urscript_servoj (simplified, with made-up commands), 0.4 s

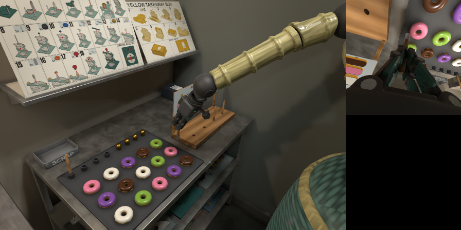R joints 141 24 44 117 -80 -39 60, 712 -7 152, 43 18 -88, -38 93 1, 8. Torso joints 456. Base. Camera 30 417 647, 75 -44 -49, -48 -87 4
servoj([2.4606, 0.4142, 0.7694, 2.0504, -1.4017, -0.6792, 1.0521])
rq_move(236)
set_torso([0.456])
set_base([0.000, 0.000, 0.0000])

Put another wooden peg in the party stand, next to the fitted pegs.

servoj([2.4565, 0.5726, 0.7091, 2.0235, -1.3790, -0.7072, 0.8493])
rq_move(255)
set_base([0.000, 0.000, -0.0002])
